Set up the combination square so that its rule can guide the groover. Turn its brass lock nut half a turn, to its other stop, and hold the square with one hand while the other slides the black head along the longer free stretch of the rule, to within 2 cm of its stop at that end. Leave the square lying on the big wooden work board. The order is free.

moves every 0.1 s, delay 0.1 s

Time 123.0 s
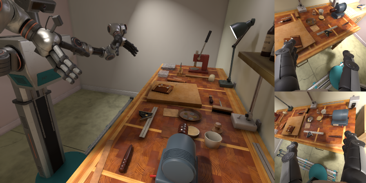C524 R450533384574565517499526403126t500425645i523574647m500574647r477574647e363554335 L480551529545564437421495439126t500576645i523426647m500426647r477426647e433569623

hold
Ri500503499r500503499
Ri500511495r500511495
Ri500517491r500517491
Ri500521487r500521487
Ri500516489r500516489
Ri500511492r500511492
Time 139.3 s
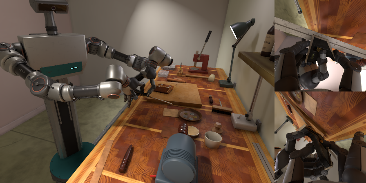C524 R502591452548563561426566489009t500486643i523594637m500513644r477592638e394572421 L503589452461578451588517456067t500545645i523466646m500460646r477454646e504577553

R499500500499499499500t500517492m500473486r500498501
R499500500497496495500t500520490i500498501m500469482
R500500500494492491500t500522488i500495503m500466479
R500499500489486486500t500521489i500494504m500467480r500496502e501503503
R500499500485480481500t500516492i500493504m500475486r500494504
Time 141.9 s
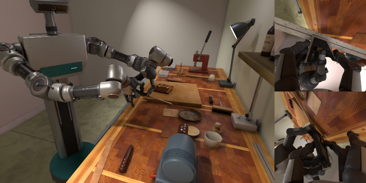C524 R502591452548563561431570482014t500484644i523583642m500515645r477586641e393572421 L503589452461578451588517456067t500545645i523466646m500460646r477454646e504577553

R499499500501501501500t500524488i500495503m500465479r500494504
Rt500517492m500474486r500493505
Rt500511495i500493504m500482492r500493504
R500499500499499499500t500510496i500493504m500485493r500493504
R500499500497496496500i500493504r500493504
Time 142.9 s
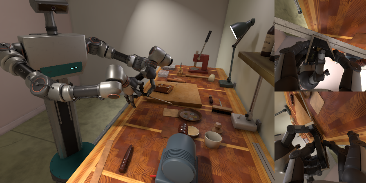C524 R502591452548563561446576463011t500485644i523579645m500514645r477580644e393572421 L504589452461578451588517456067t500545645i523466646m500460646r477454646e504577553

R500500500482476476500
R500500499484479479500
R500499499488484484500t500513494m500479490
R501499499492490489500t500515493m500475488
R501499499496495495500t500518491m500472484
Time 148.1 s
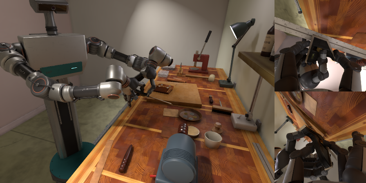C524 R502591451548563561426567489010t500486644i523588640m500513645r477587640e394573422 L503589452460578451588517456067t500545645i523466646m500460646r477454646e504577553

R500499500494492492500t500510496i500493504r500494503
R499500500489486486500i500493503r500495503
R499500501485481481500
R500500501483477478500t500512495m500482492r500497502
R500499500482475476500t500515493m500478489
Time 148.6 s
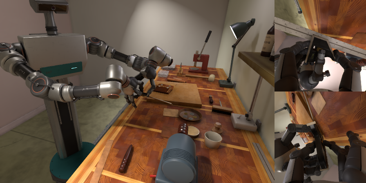C524 R502591452548563561451577459010t500485644i523578645m500514645r477580644e394573422 L503589452461578451588517456067t500545645i523466646m500460646r477454646e504577553

R500500500482476476500t500510496m500484493r500497501
R499500500484478479500t500511495m500482492r500499500
R499500500488484484500t500514493m500478489
R500500500492489489500t500517491m500474486
Rt500520490m500470483
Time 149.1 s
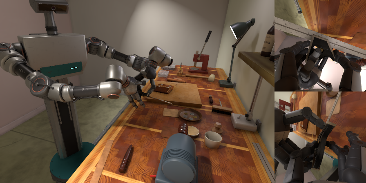C524 R502591452548563561503568427010t500486643i523577645m500513645r477577645e394572421 L503589452461578451588517456067t500545645i523466646m500460646r477454646e504577553

Rt500522488m500467480
Rt500525486m500464477
hold
Rt500519490m500472484
Rt500507497m500490496
R500499500501501501500t500499500m500501500
R500499500507509509500t500499500m500501500
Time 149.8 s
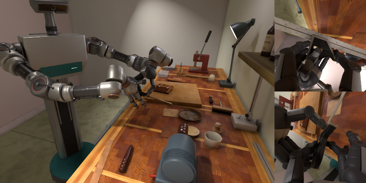C524 R502591452548563561504568427011t500485643i523577645m500514645r477578645e394572421 L503589452461578451588517456067t500545645i523466646m500460646r477454646e504577553

R499500500514519518500t500499500m500501500
R499500500518525524500
R500500500520527527500t500499500i500502499r500502499
R500500500520526526500
R500500501517523522500t500502500i500525485m500495499r500524485
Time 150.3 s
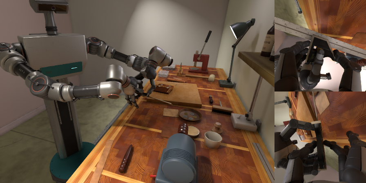C524 R502591451547563561451577459015t500483644i523578645m500516645r477578645e394572421 L503589452460578451588517456067t500545645i523466646m500460646r477454646e504577553

R500500500510514513500t500513495i500520489m500479491r500519489
R500499500503505505500t500523489i500508495m500466481r500508495
R500499500501501501500t500524488i500495504m500466479r500494504
Rt500517492m500474486
Rt500512495i500493504m500480491r500493504
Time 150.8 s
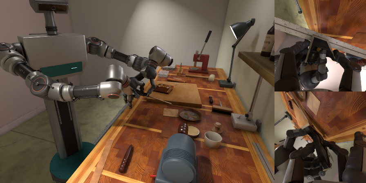C524 R502591451548563561432571479009t500486643i523593637m500513645r477592638e394572421 L503589452460578451588517456067t500545645i523466646m500460646r477454646e504577553

R499499500499499499500i500496502r500493504
R499499500497496496500t500513494i500497502m500479489r500493504
R499500501495493493500i500494503m500478489r500493504
R500500501491488488500i500494503m500477489r500493503
R500499500487483483500t500516492i500497502m500475487
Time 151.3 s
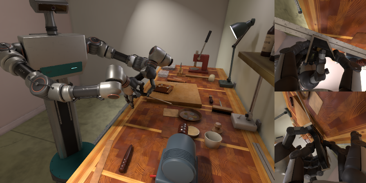C524 R502591452548563561441574470010t500485644i523585642m500513645r477582643e393572421 L503589452460578451588517456067t500545645i523466646m500460646r477454646e504577553

R499499500484479480500t500515493i500496502m500476488r500497501
R499500500483478479500t500509496m500484493r500498501e501502502
R500500500485479480500t500512495i500499500m500480491r500499501 Lt500467494i500512497
R500499500486481482500t500515493i500499500m500476488
R500499500489486486500t500518491i500499500m500472484
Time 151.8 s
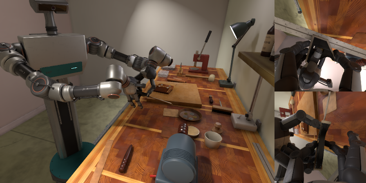C524 R502591452547563561488573433010t500485643i523580644m500513645r477577645e394572422 L503589452461578451588517456067t500545645i523466646m500460646r477454646e504577553

R500500500493491490500t500521489i500497501m500468481r500501500
R499500500497495495500t500523487m500465478
Rt500524487m500464477
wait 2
Rt500513494m500480490
Rt500499500m500499500
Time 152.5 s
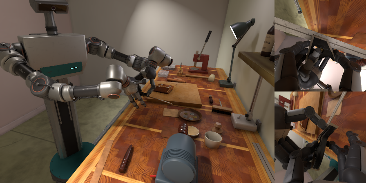C524 R502591452548563561505567426009t500486643i523578645m500513645r477578645e394572422 L503589452461578451588517456067t500545645i523466646m500460646r477454646e504577553

R499499500m500501500
R498498498501502501500t500498500m500501500
R493491492505506506500t500498500m500501500
R488485485508510510500t500498500m500502500
R484479479511514513500t500498500
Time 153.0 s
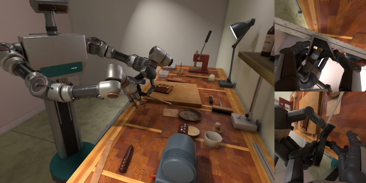C524 R501589450548563561499570428015t500483644i523578645m500516646r477578645e393572420 L504589452461578451588517456067t500545645i523466645m500460646r477454646e504577553

R481477478512516515500t500498500i500506497m500502500r500506497
R478480486510516513500t500497501i500515492m500502501r500514492
R474486497507514508500t500500501i500524484m500499501r500524484
R469494513502513501500t500501500i500519487m500497499r500519487
R464501528497512496500t500511496i500507495m500482493r500507495e465531484
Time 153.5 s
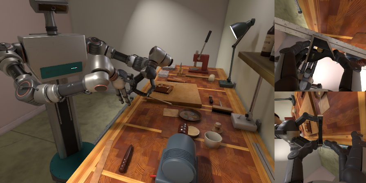C524 R490579442551563558465577447020t500480644i523591638m500518646r477591638e383574409 L504589452460578451588517456067t500545645i523466645m500460646r477454646e504577553

R466507534496510494500t500502501i500504497m500498501r500504496e470530491
R474511535496508494500t500508497i500499501m500488496r500501499
R491517533498505496500t500497502i500502498m500507503r500502498
R507523530m500506502r500504496
R516525528500500500500r500504496
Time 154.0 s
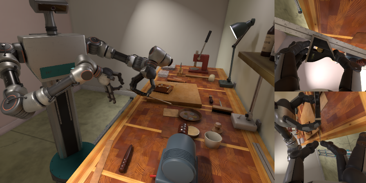C524 R476583459567561543462578450002t500487643i523601631m500507643r477599632e370587405 L503589452460578451588517456067t500545645i523466645m500460646r477454646e504577553

R518525525t500500501m500500501r500503497
R514520520t500504501m500496501
R509514514
R505508507t500505500m500495500
R502502503t500505500m500494500
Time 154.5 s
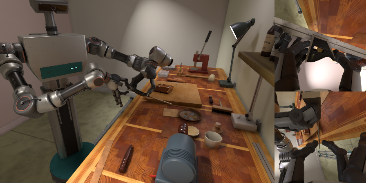C524 R484595471567561544462578450007t500486645i523602629m500511647r477599632e375592414 L503589452460578451588517456067t500545645i523466645m500460646r477454646e504577553

Rt500506500m500494500
Rt500503499m500496498
Rt500511494i500497503m500483490r500501499
Rt500521487i500494505m500469478r500499501
Rt500527483i500494505m500462471r500496503
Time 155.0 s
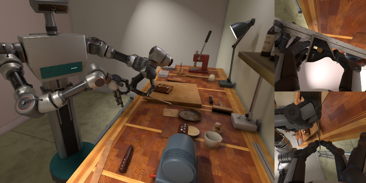C524 R485595472567561543462578450000t500491645i523601630m500505646r477598633e376592414 L503589452461578451588517456067t500545645i523466645m500460646r477454646e504577553

Ri500494505m500463472r500494504
Ri500494505m500463472r500494504
Ri500493505r500493504 L502499499
Ri500493505r500493504 L506499497
Rr500493504 L513499491
